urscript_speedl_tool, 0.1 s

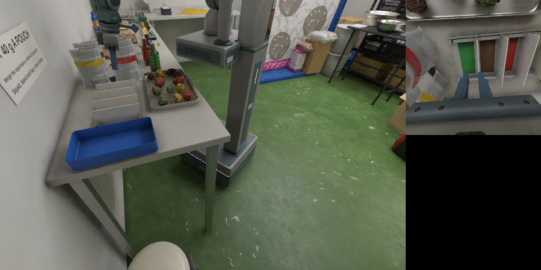R -354 280 742, -16 99 -6, 34 0 -94, 18. Base. Camera 1236, 0 66 75, 100 0 0

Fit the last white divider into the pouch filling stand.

speedl(in_tool([-0.056, -0.140, -0.195, 0.01, 0.00, 0.04]), a=5)
rq_move(206)
set_base([0.000, 0.000, 0.00])
